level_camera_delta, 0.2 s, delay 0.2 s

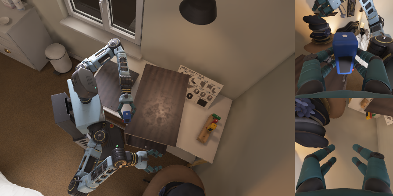R 136 1028 97, 87 50 -2, 3 0 100, 40, tips 18 -28 131, 19 28 131, -19 29 131, -19 -28 131. L -31 1099 358, 9 25 -96, -100 -1 -10, 34, tips 18 26 131, 19 -25 130, -19 -24 130, -19 27 131. Base. Camera 2448, 7 91 40, 100 -8 0

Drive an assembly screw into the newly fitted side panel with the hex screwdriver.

R500500500500500500501t500499500i500500500m500500500r500500500 L500503499501503499485t500461481i502552462m502551460r502446454 B500500500
